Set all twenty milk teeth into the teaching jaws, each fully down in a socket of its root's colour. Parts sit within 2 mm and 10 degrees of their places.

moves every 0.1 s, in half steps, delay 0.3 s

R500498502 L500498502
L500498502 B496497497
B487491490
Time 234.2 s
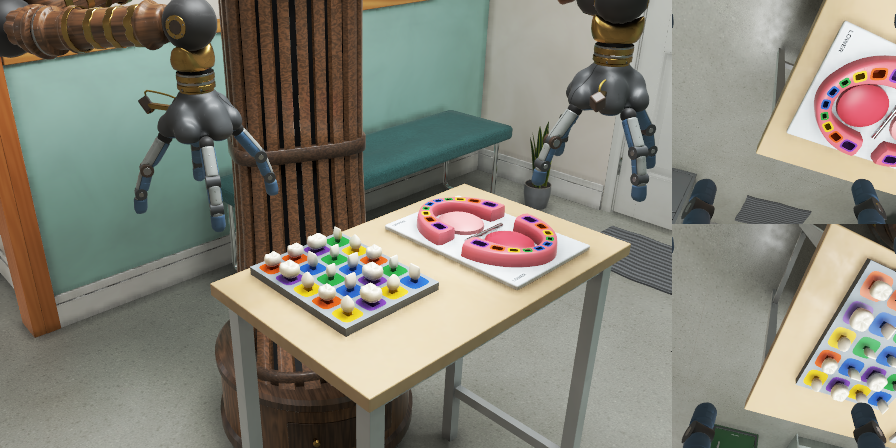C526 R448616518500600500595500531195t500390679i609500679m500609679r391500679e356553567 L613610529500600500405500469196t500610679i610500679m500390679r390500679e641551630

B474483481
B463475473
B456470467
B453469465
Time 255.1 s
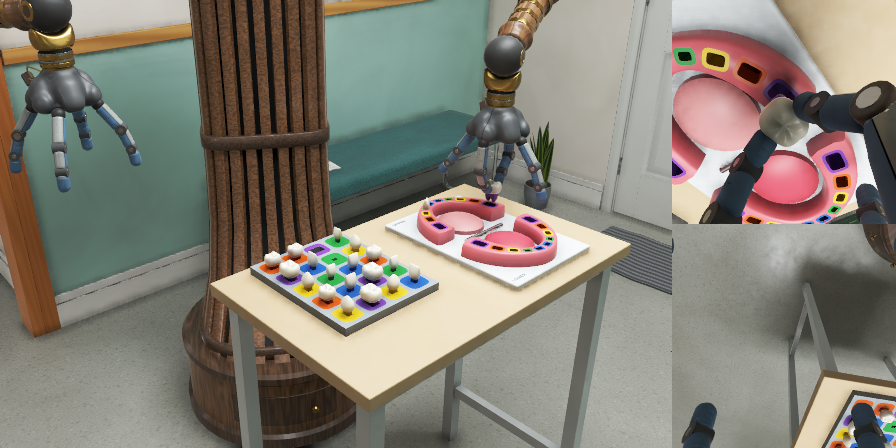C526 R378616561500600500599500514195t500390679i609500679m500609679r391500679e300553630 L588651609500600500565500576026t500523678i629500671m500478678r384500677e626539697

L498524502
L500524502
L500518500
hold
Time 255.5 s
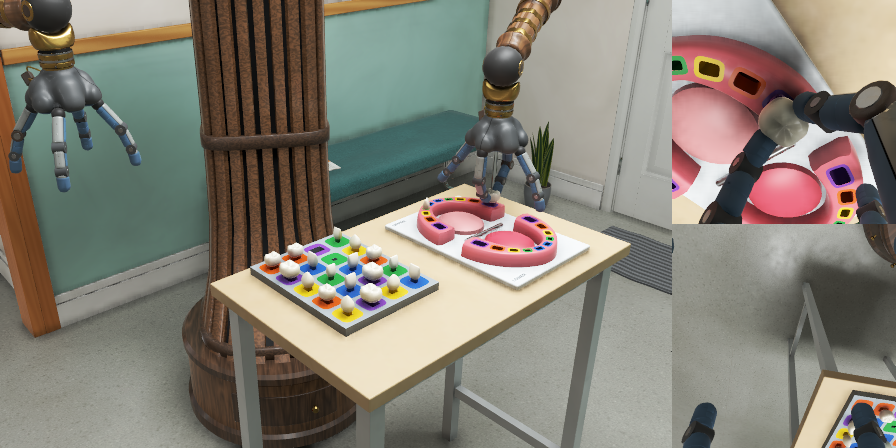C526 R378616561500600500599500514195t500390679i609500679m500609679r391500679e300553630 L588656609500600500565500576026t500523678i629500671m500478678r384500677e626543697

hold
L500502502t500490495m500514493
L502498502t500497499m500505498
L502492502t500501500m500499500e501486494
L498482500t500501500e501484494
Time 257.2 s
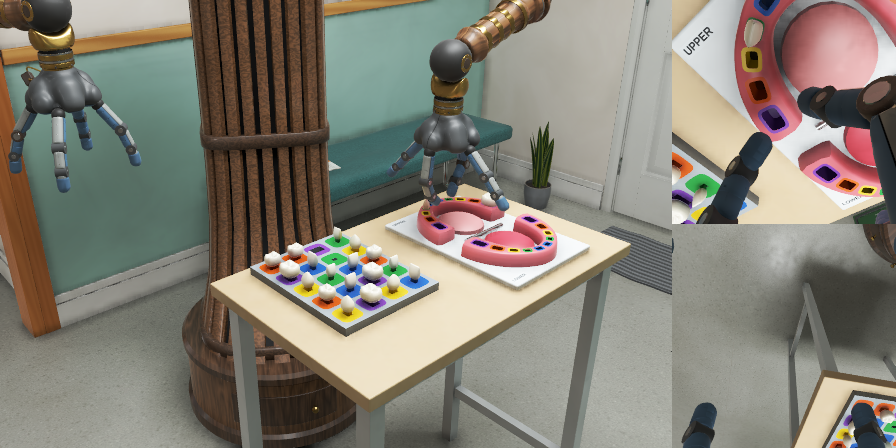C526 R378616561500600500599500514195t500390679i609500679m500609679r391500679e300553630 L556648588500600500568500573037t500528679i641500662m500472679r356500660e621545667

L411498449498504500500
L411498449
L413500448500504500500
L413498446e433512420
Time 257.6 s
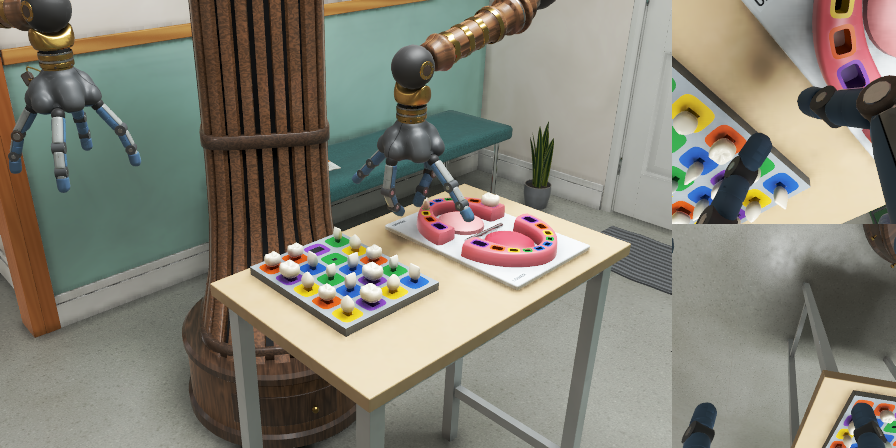C526 R378616561500600500599500514195t500390679i609500679m500609679r391500679e300553630 L534648574500600500571500571038t500528679i646500658m500471679r354500658e608550642

L413498446498504500500e430506422
L413498446e429510430
L413498448498504502500e425512435
L415498448e422508437
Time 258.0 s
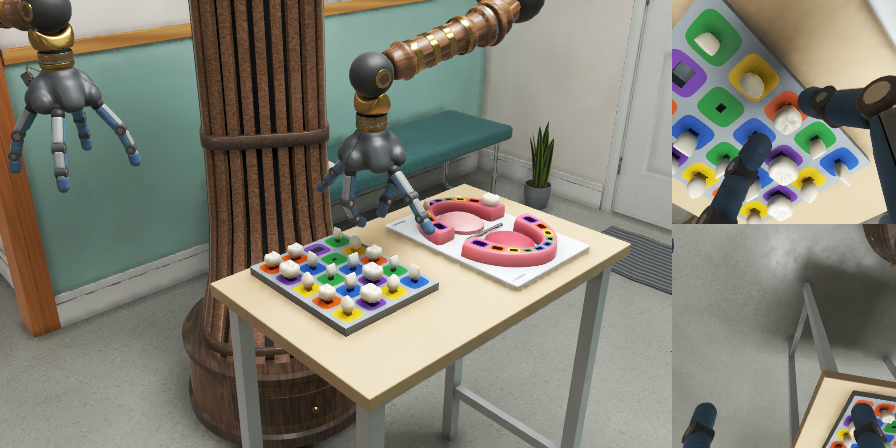C526 R378616561500600500599500514195t500390679i609500679m500609679r391500679e300553630 L516648564501600501572499569038t500528679i646500658m500471679r354500658e598552628

L415500448498504500500e418508442
L415504450e415510446
L422510455498504500500e418512454
L435514462e427514465
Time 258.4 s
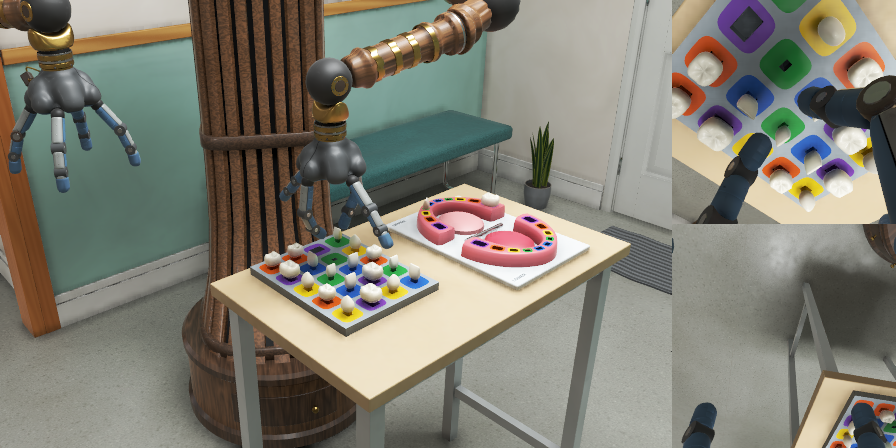C526 R378616561500600500599500514195t500390679i609500679m500609679r391500679e300553630 L497648551500600501574499567038t500528679i646500658m500471679r354500657e581553613

L456518473496502502500e449514478
L478522485496502502500
L496514497
hold
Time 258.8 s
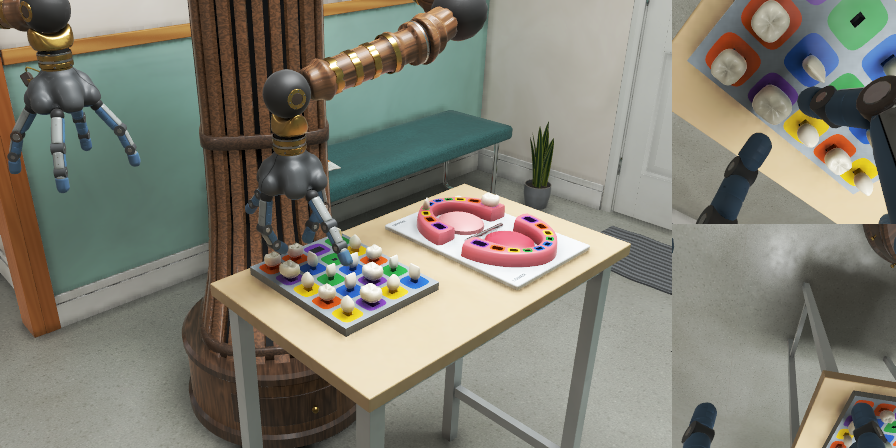C526 R377616561500600500599500514195t500390679i609500679m500609679r391500679e300553630 L480650541501600501576499566038t500528679i646500658m500471679r354500657e563556603

L502498502
hold
hold
hold
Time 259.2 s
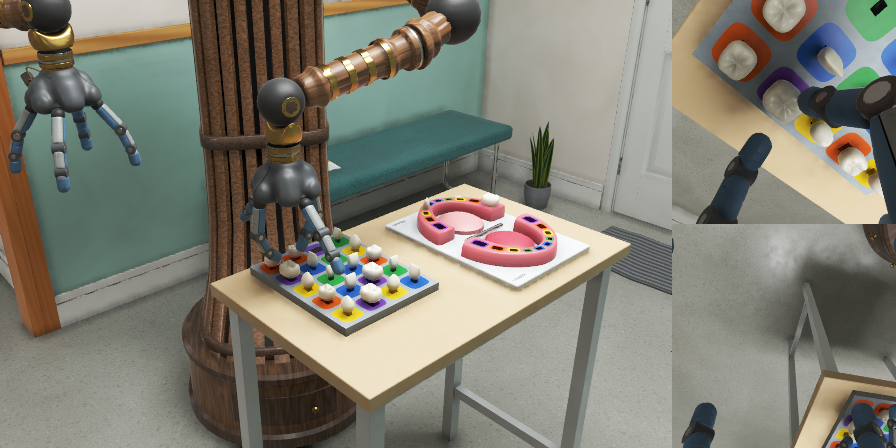C526 R378616561500600500599500514195t500390679i609500679m500609679r391500679e300553630 L479653540500600500576500565038t500528679i646500658m500471679r354500657e560557602

L504498503
hold
hold
hold
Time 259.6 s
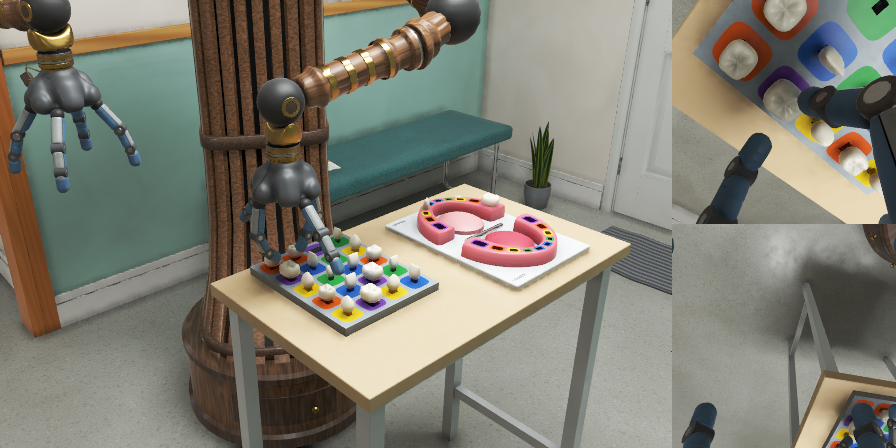C526 R378616561500600500599500514195t500390679i609500679m500609679r391500679e300553630 L479653540500600500576500565038t500528679i646500658m500471679r354500657e560557602

L502518502
L502538500
L502538500
L502526502
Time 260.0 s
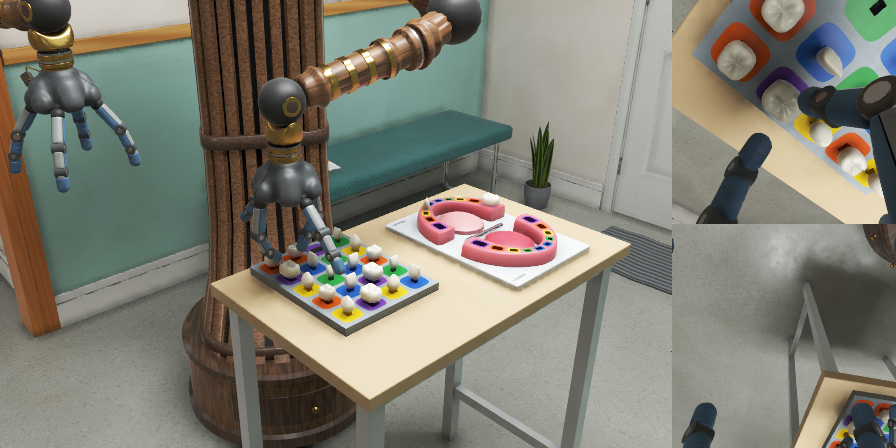C526 R378616561500600500599500514195t500390679i609500679m500609679r391500679e300553630 L479653540500600500576500565038t500528679i646500658m500471679r354500657e560557602

L500514504
hold
hold
L502498502
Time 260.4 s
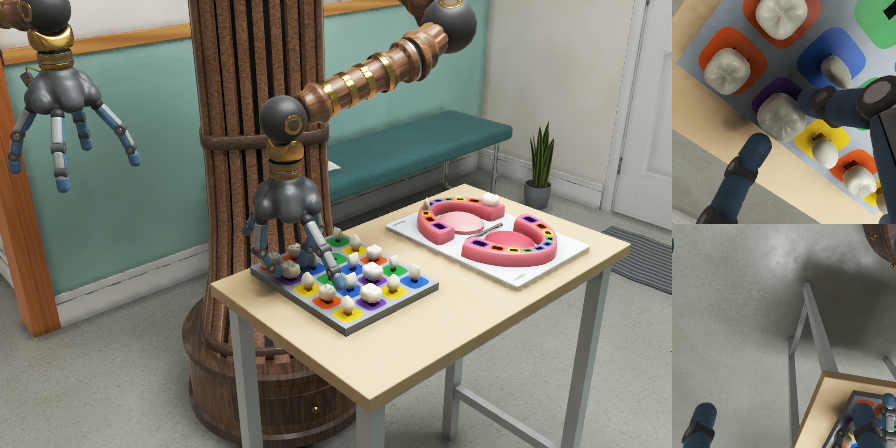C526 R378616561500600500599500514195t500390679i609500679m500609679r391500679e300553630 L479661540500600500576500565038t500528679i646500658m500471679r354500657e558562602

Lt500497500m500502500
L502500502t500495500m500505500
L502502502t500495500
Lt500495500m500505500
Lt500495500m500505500
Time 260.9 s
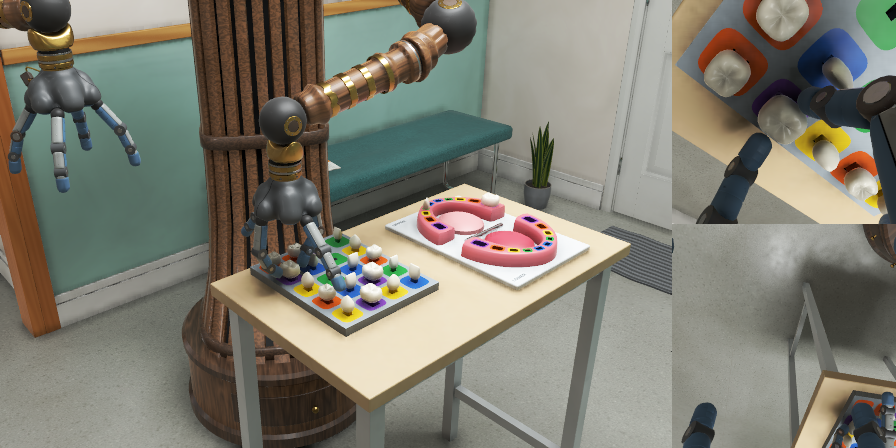C526 R378616561500600500599500514195t500390679i609500679m500609679r391500679e300553630 L479661540500600500576500565036t500527679i646500658m500472679r354500657e558562602

Lt500496498i499500501m500507497r501500502
L500498502t500491494i495500504m500514492r506500505
L500490502t500487491i493500506m500521487r507500506
L500476504i492500506m500519489r511500509e499484494
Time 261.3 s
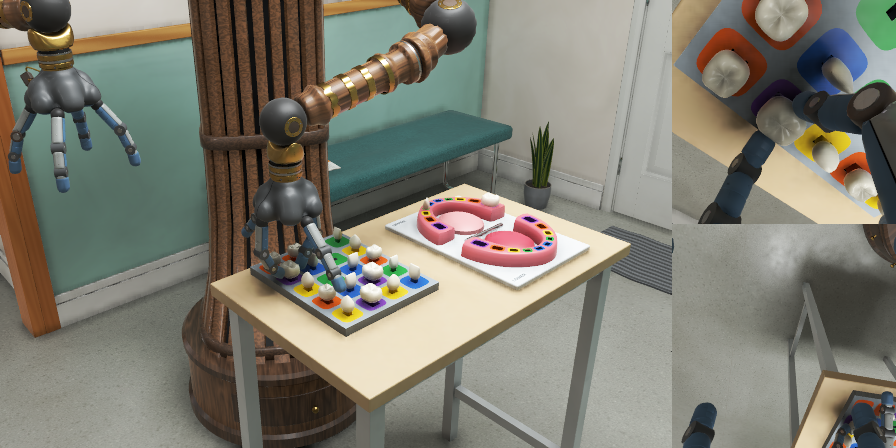C526 R378616561500600500599500514195t500390679i609500679m500609679r391500679e300553630 L479662540500600500576500565028t500523680i646500658m500475680r354500657e558562603

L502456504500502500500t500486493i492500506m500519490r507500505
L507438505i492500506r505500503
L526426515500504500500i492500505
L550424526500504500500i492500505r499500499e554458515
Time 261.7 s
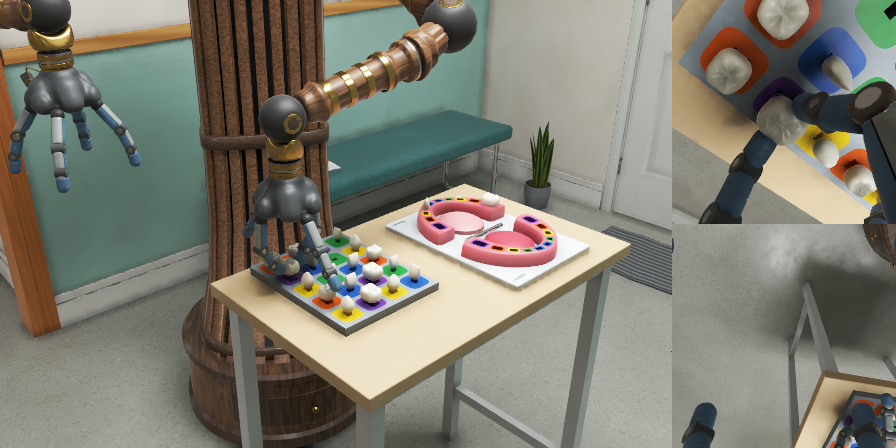C526 R378616561500600500599500514195t500390679i609500679m500609679r391500679e300553630 L479659540500600500576500565025t500522678i639500663m500478678r365500667e559561602

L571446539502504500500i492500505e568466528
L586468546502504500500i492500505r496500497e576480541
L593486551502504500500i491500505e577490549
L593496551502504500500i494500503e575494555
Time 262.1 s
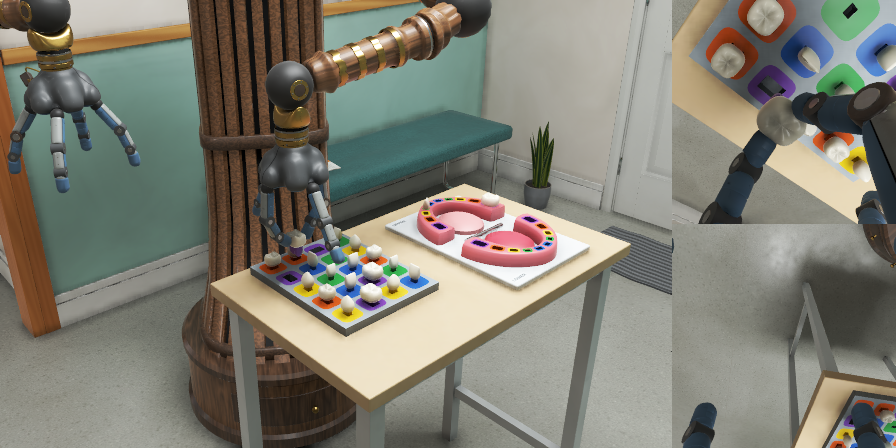C526 R377616561500600500599500514195t500390679i609500679m500609679r391500679e300553630 L484645543500600499578501563025t500522678i629500670m500477678r375500674e567553604

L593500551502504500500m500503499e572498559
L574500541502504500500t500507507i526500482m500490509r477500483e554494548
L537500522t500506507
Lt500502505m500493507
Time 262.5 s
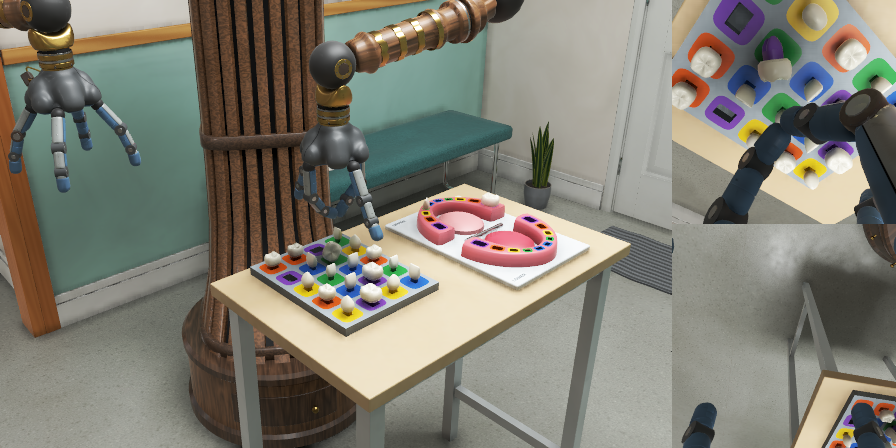C526 R378616561500600500599500514195t500390679i609500679m500609679r391500679e300553630 L506640554500600499580501560000t500510672i619500676m500493670r377500675e590549619

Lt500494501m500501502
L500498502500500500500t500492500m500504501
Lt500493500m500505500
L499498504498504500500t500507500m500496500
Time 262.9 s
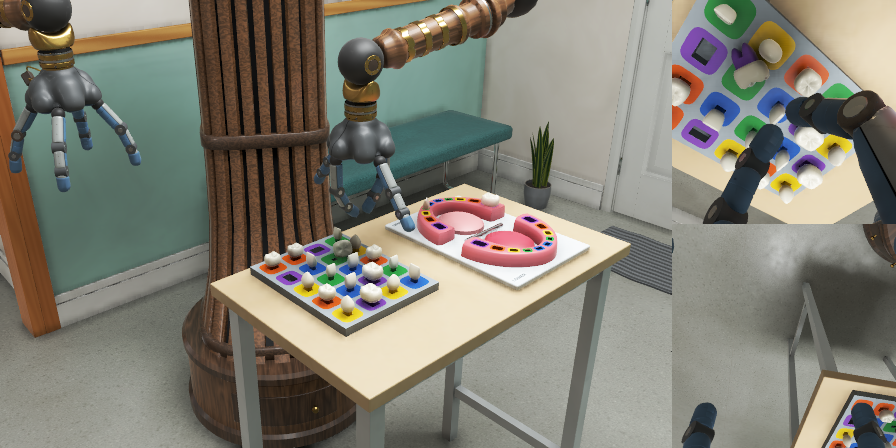C526 R378616561500600500599500514195t500390679i609500679m500609679r391500679e300553630 L513640558500600500581500559011t500515679i644500659m500484679r356500659e593548622

L489500507498510498500t500513499m500490499
L481500508498518498500t500519500m500484500
L479498509496526499500t500517500m500482500
L479500511494530497500t500513500
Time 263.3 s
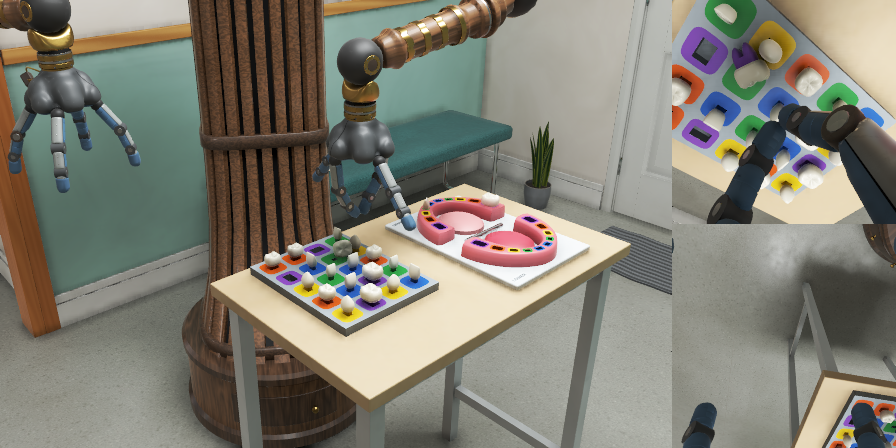C526 R378616561500600500599500514195t500390679i609500679m500609679r391500679e300553630 L513640558500600500582501558002t500509679i645500658m500488679r354500658e593548622

L481504510494530497500
L483510510496530499500e491494489
L487514508494530499500
L491518507494530499500
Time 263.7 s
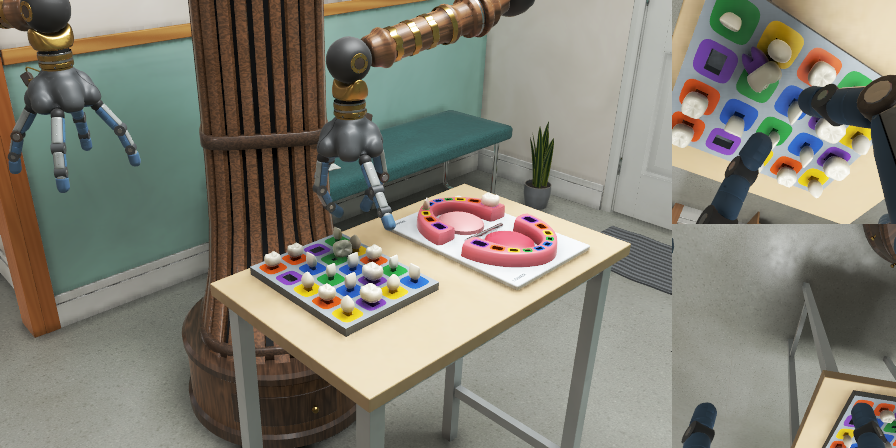C526 R378616561500600500599500514195t500390679i609500679m500609679r391500679e300553630 L508641560502600496592500539044t500532679i646500658m500469678r354500658e591547620

L495520507494530499500
L499520504494530499500
L500520504496524500500
L500516504496516500500
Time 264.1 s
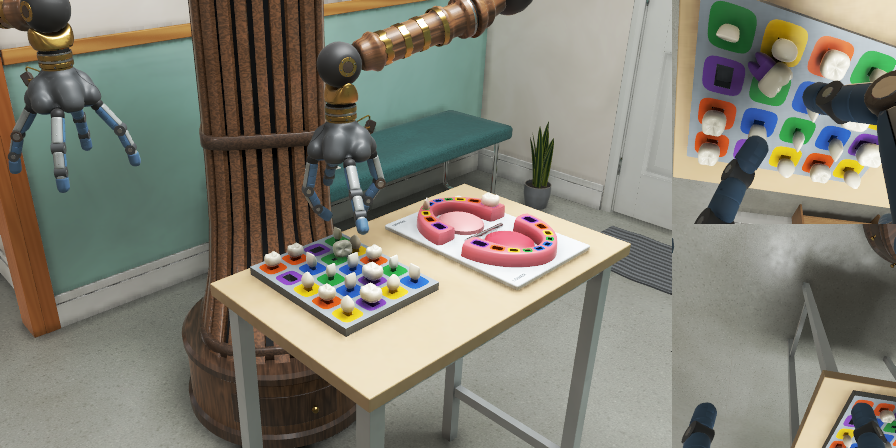C526 R378616561500600500599500514195t500390679i609500679m500609679r391500679e300553630 L505644561502600492598500520047t500534679i646500658m500467679r354500658e590547619

L502510502498508500500
hold
hold
L500514504
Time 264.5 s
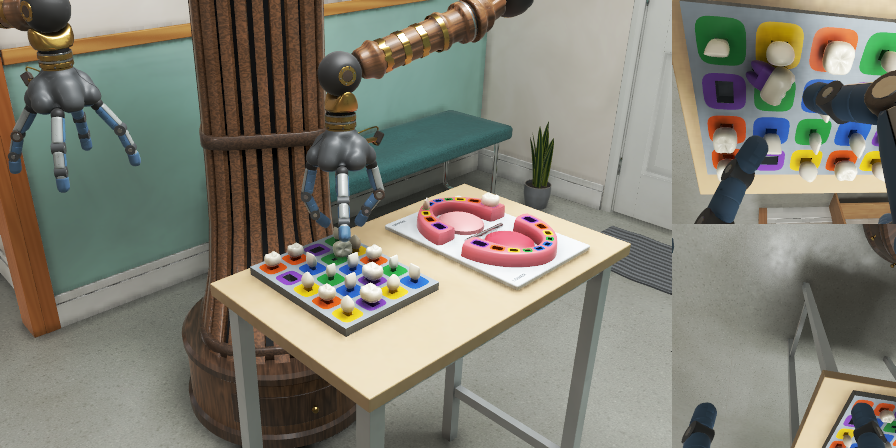C526 R378616561500600500599500514195t500390679i609500679m500609679r391500679e300553630 L504649561500599488600500500047t500534679i646500658m500467679r354500658e591548620

L500530504
L502536504e492516497
L502536502
L502538502
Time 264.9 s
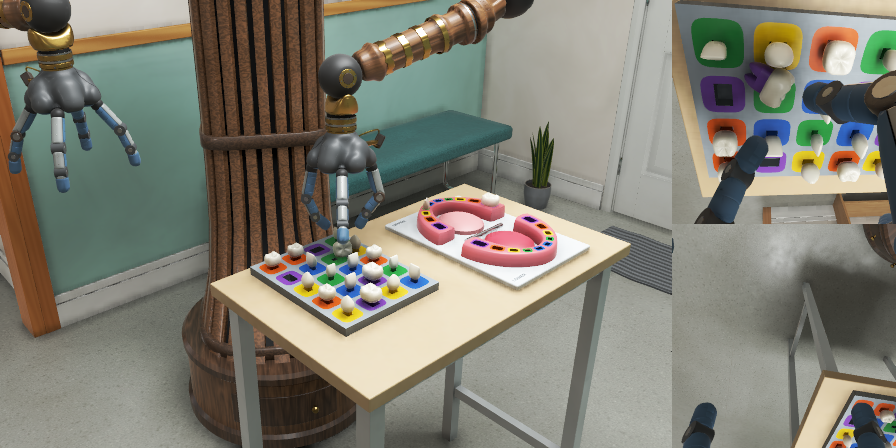C526 R378616561500600500599500514195t500390679i609500679m500609679r391500679e300553630 L504650561500599488600500500047t500534679i646500658m500467679r354500658e590549620

L500538502
L500526502
L502512504
hold
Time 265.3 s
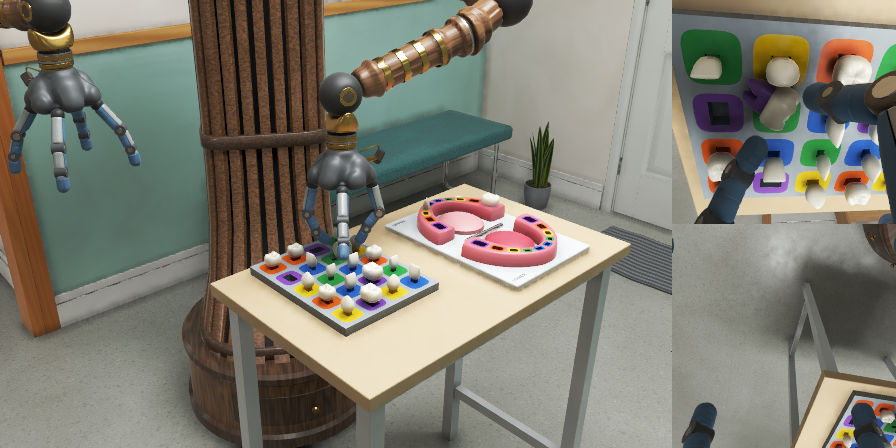C526 R378616561500600500599500514195t500390679i609500679m500609679r391500679e300553630 L504659561500599488600500500047t500534679i646500658m500467679r354500658e589553620

L500500502
hold
hold
Lt500498500m500502500
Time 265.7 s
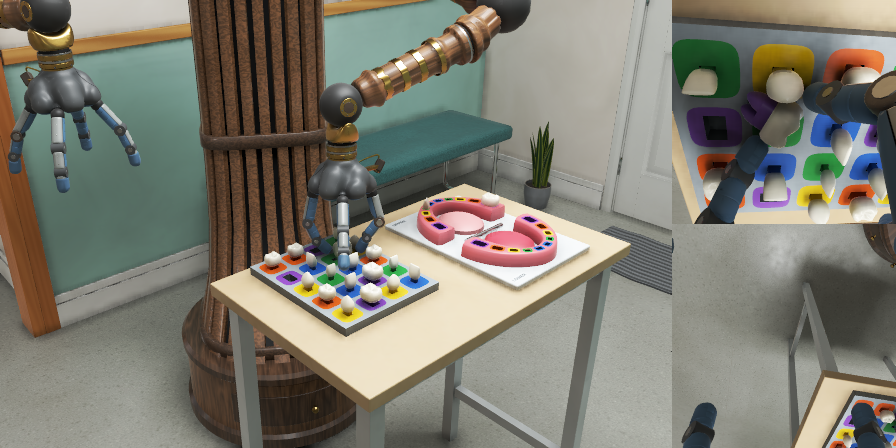C526 R378616561500600500599500514195t500390679i609500679m500609679r391500679e300553630 L504663561500599488600500500047t500534679i646500658m500467679r354500658e588556620

Lt500495500m500505500
hold
Lt500495500m500505500
Lt500495500m500505500
Lm500505500
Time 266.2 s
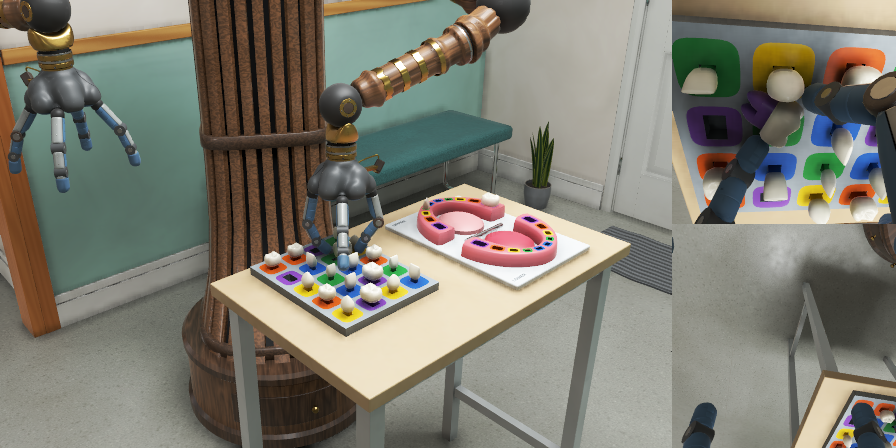C526 R378616561500600500599500514195t500390679i609500679m500609679r391500679e300553630 L504663561500599488600500500044t500532679i646500658m500468679r354500658e588556620

Lt500499499m500502499
Lt500497498i496500503m500506497r502500502
Li492500506r506500505
Lt500495498i492500506m500506497r508500506
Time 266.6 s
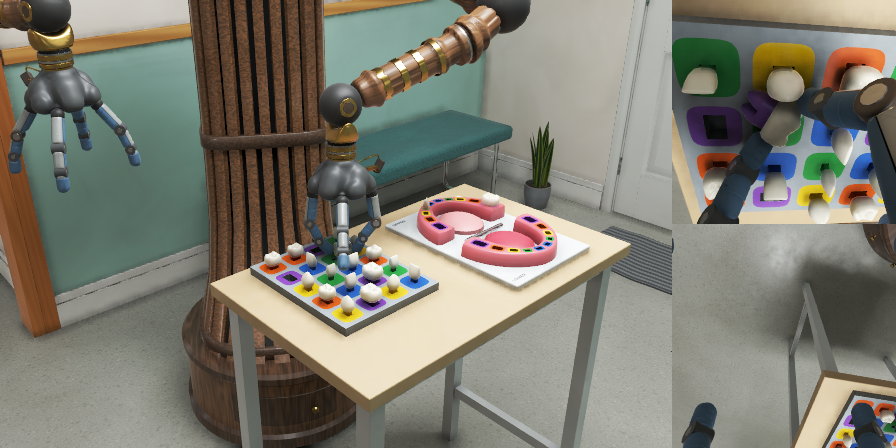C526 R378616561500600500599500514195t500390679i609500679m500609679r391500679e300553630 L504663561500599488600500500035t500527679i646500658m500473680r354500658e588556620

L502500502i493500505r507500506
Li494500504r508500506
Li494500504r508500505
Li495500503r503500502
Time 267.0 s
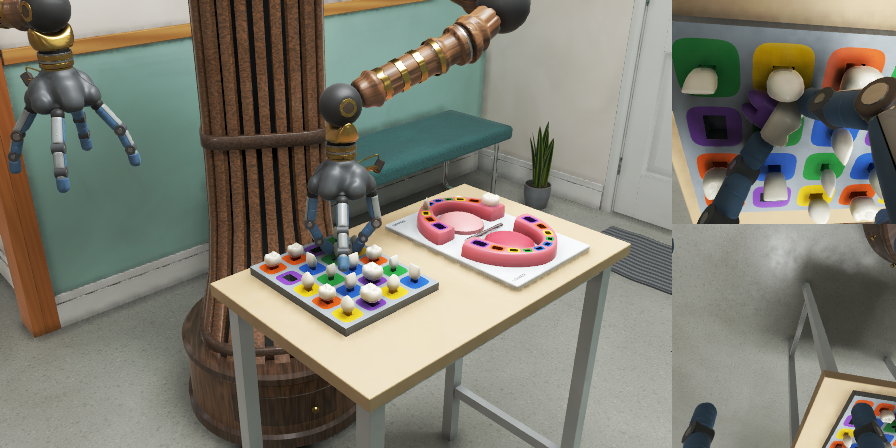C526 R378616561500600500599500514195t500390679i609500679m500609679r391500679e300553630 L504663561500599488600500500034t500527679i638500663m500474679r361500663e588556620

L500496502i496500503r503500502
Li497500503r505500503
L502496504i497500502r504500503
L502496504i496500503r503500502
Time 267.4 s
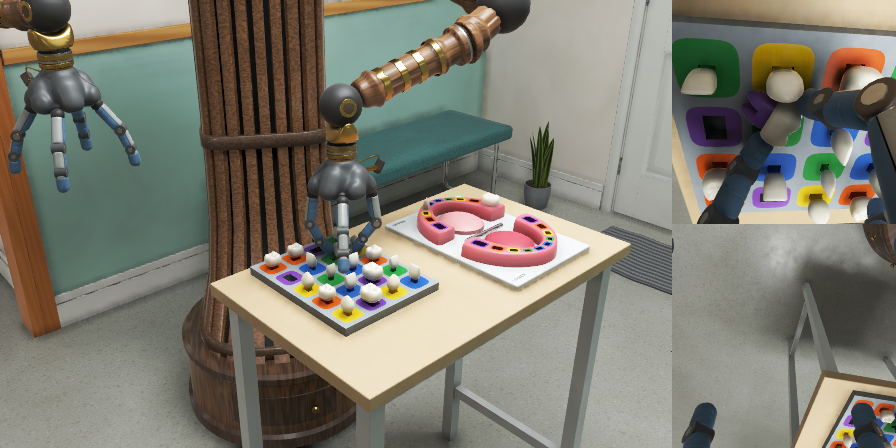C526 R378616561500600500599500514195t500390679i609500679m500609679r391500679e300553630 L504663561500599488600500500034t500526679i632500667m500473679r368500669e588556620

L502494502
L500492502
L500490502
L502486502
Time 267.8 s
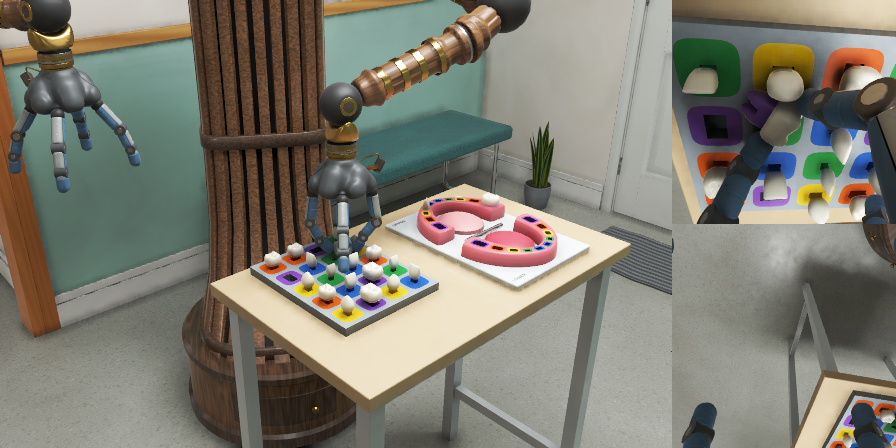C526 R378616561500600500599500514195t500390679i609500679m500609679r391500679e300553630 L504662561500599488600500500034t500527679i628500671m500473679r372500671e588556620

L502478502
L502470504
L502462504
L500454502e503468494
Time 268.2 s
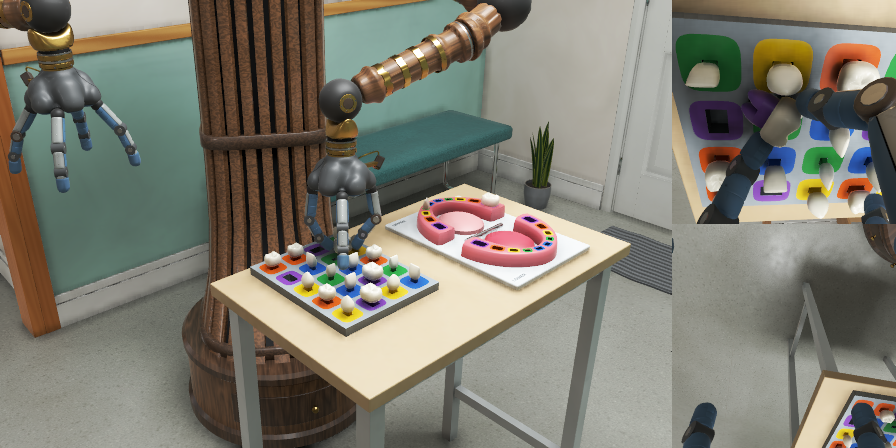C526 R378616561500600500599500514195t500390679i609500679m500609679r391500679e300553630 L504660561500599488600500500034t500527679i627500672m500473679r372500671e589555620

L500454500e503468494
L502470502500502500500e502486498
Le500500500
hold
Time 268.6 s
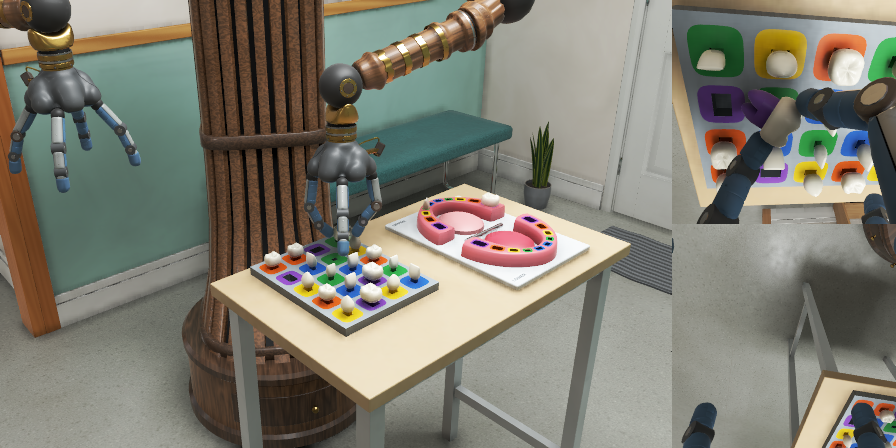C526 R378616561500600500599500514195t500390679i609500679m500609679r391500679e300553630 L504651561500599488600500501034t500527679i627500672m500473679r372500671e590548620

hold
hold
L500498502
L498492500500504500500
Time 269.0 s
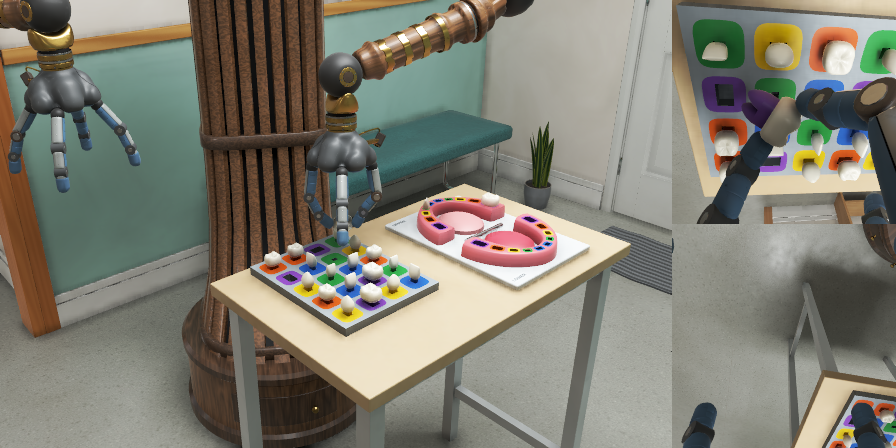C526 R378616561500600500599500514195t500390679i609500679m500609679r391500679e300553630 L504649561500599488600500500034t500527679i627500672m500473679r372500671e591548620

L498484498502514500500
L486482484504524500500
L467488462506532499500
L449494444508534499500
L439496431508534499500e418496438
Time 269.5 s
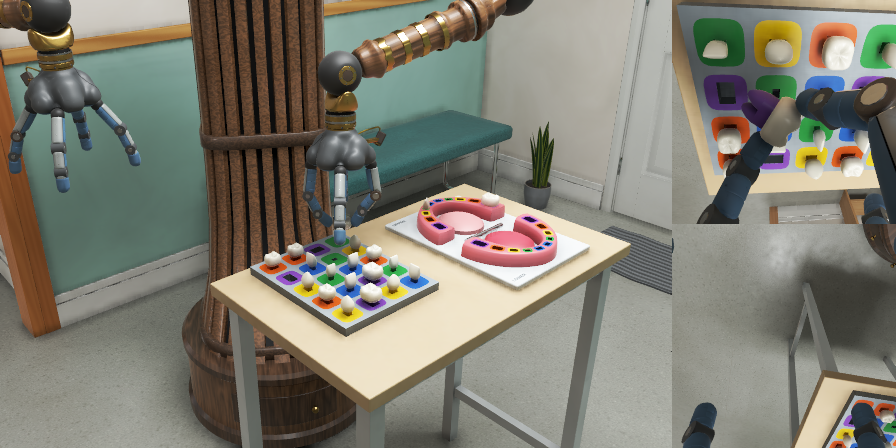C526 R378616561500600500599500514195t500390679i609500679m500609679r391500679e300553630 L504647560499599489600500492034t500527679i627500672m500473679r372500671e589545618

L434498426506536497500e407496437
L434498426504536498500e402502442
L432498428504534498500e399506448
L434502428504534498500
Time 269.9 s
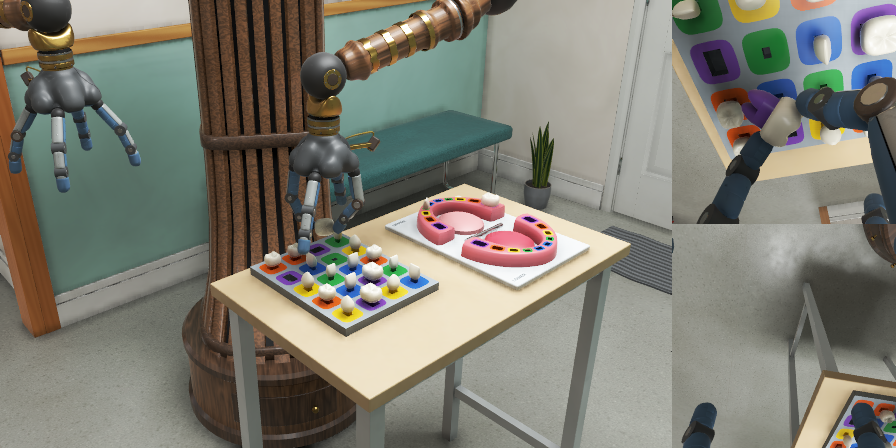C526 R378616561500600500599500514195t500390679i609500679m500609679r391500679e300553630 L492646547498600496594500467034t500527679i627500672m500473679r372500671e573544605

L439512433503536496500
L446522440503536496500
L460528457501532496500
L479530476500526496500
